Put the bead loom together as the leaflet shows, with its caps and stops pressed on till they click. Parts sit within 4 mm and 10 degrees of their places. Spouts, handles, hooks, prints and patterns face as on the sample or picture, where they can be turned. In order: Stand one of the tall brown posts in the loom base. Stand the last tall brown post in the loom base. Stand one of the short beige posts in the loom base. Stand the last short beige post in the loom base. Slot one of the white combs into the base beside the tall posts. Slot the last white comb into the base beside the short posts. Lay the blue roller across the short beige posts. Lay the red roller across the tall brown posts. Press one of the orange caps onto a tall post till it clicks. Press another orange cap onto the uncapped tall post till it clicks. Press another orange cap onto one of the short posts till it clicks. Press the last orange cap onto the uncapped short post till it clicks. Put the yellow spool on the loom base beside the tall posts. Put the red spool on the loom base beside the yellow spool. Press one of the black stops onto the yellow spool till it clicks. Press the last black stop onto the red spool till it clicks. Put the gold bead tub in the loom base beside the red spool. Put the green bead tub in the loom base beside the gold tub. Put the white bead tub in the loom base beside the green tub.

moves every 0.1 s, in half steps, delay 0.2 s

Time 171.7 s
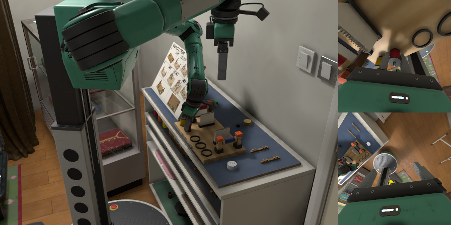C529 R532592467499600499486499401110e464549405 L515717597482598508459500409030e522627678

hold
L498502502502500500510
hold
L498500502500500500500
hold
L498488502
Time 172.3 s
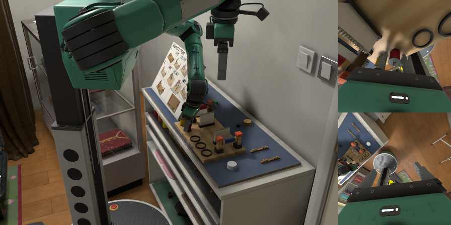C529 R532592467499600499486499401110e464549405 L515718597481598509459501409040e522627678

L498470500
L500446502500500500494
L504426504
L511416513
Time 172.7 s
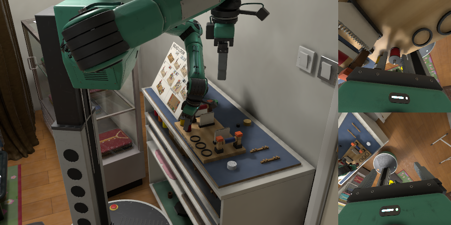C529 R532592467499600499486499401110e464549405 L514715597481598509459500409040e522626679

L523412526500500498500e499442534
L538416540
L551428553500500498500
L558438564498498496500
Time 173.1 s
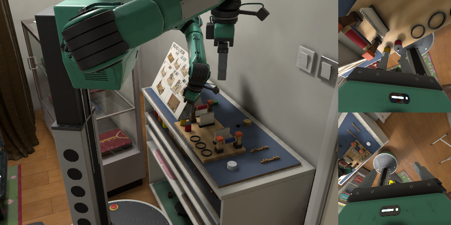C529 R532592467499600499486499401110e464549405 L518697600482598509459501409034e522616685

L561448570498498496500
L561458574500498496500
L560468580501498494500
L558476586499498494500
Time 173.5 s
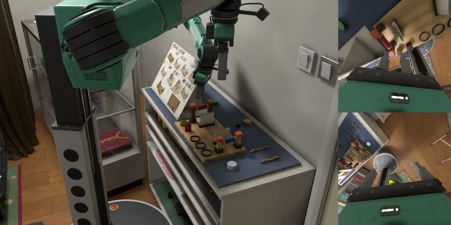C529 R532592467499600499486499401110e464549405 L529684611484598508460501409034e514604696

L553484592
L547490597498500496500
L536496600499500494500e451472529
L526500601
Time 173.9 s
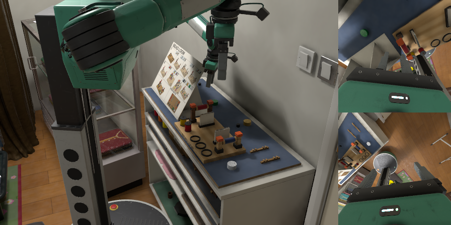C529 R532592467499600499486499401110e464549405 L544678632488599507461501408034e503597705

L520504602498502496500
L514508604499502494500
L506510605
L500514604500502496500
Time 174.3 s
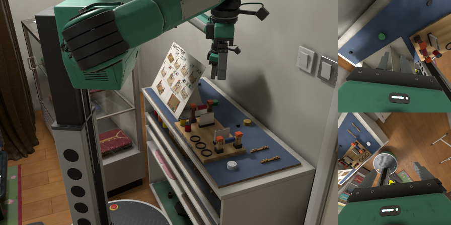C529 R532592467499600499486499401110e464550405 L551678655491599505460501408034e491592711

L496518604498502496500
L490520601
L486522601500500496500
L482528599498502496500
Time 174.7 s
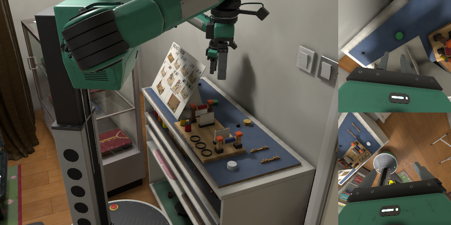C529 R532592467499600499486499401110e464550405 L552682678493600504459501409034e479589715

L480532599498502496500
L476534596498500496500
L475538592
L475544590498500496500
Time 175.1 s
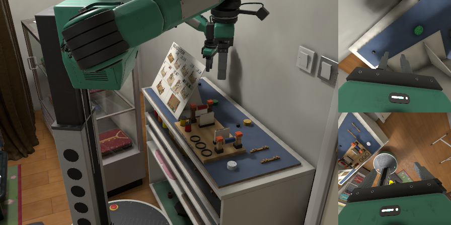C529 R532592467499600499486499401110e464550405 L549689700496600502459500409034e472586717

L473552586
L474560580500500496500
L477566566
L483562547500500498500
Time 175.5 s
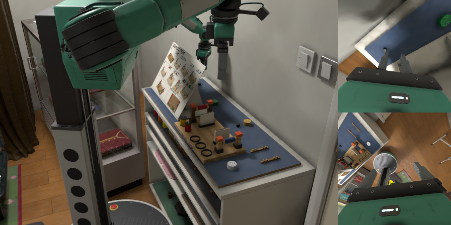C529 R532592467499600499486499401110e464550405 L544697718498600500459499409034e471586717

L489552525
L493540509
L496528502e527512493
L498516498e521508494
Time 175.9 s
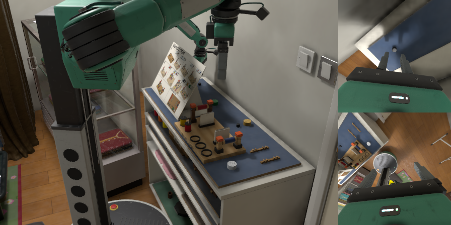C529 R532592468499600499486499401110e464550405 L540713732499600500459499409034e476591716

L500506498
L496502498500498500500
hold
hold
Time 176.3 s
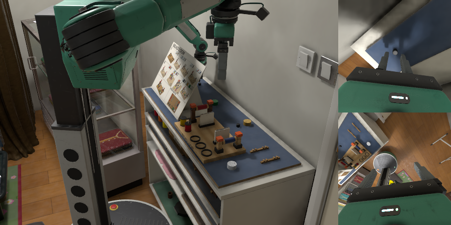C529 R532592467499600499486499401110e464549405 L540718732499600500459500409034e480593715

L498496500
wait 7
L498496496
hold
hold
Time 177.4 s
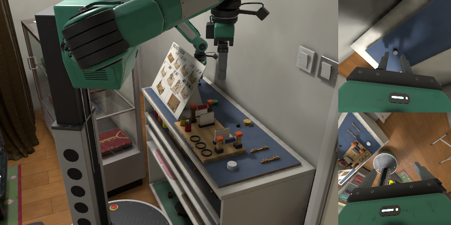C529 R532592467499600499486499401110e464549405 L540718732499600500459499409034e480593715

hold
L498512498
L498528496498502500500
L499534494
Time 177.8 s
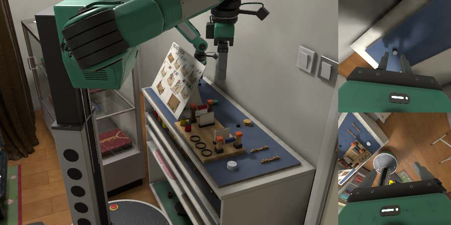C529 R532592467499600499486499401110e464549405 L540718732500600500460500409034e480593715

L498528496
L498514498
L498502500
hold
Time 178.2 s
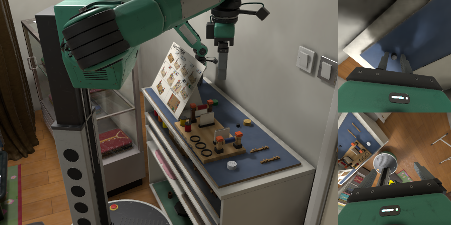C529 R532592468499600499486499401110e464549405 L540726731499600498459498409034e484598713

L498496498500500498475
L498498498
hold
L498498500
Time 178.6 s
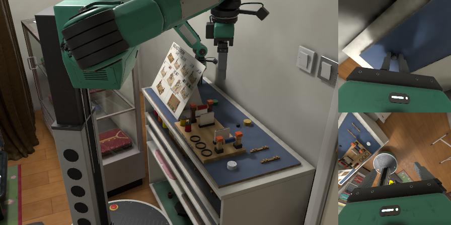C529 R532592467499600499486499401110e464549405 L540726731500600498459499409017e484598713

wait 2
L498478498
L498452496
L504428484500498500500
L507412469
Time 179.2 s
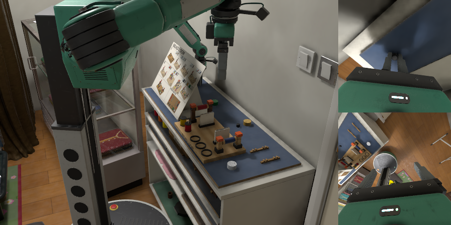C529 R532592468499600499486499401110e464549405 L540724731500600499459499409017e483597714

L513408451502498502500
L518414436502496502500
L522426422500494502500
L522436416500494500500
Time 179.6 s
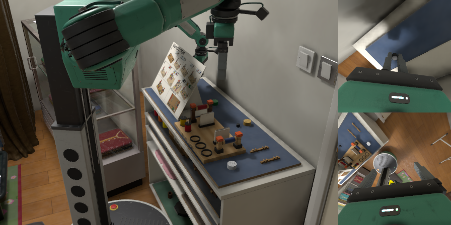C529 R532592467499600499486499401110e464549405 L542706725500600500460500408017e473588717

L523442410500496500500
L521448406500496502500
L520452401500496502500
L518456401500496500500
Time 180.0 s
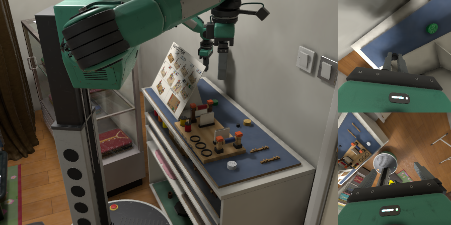C529 R532592467499600499486499401110e464549405 L546693710500600501463501407017e470585718

L516458401500496500500
L512460399
L506462398498498502500
L502466396
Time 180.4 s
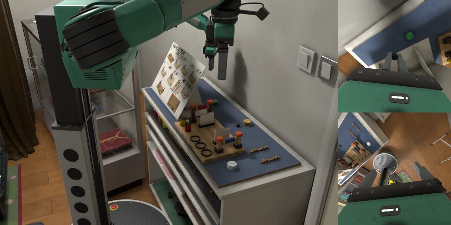C529 R532592467499600499486499401110e464549405 L551682685499600501467501406017e474586717

L498470395e550510487
L495476393e556506483
L493484393500500500500e562510478
L487492392500500502500e567518473
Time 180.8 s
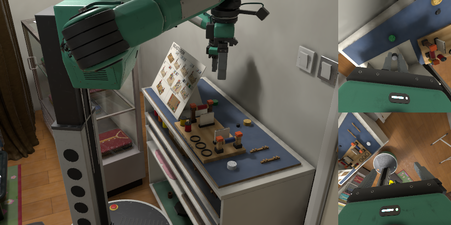C529 R532592467499600499486499401110e464549405 L552674663498600501468500405017e482589715

L478498393500500502500
L470506395
L460514402500502500500
L447520408500504500500
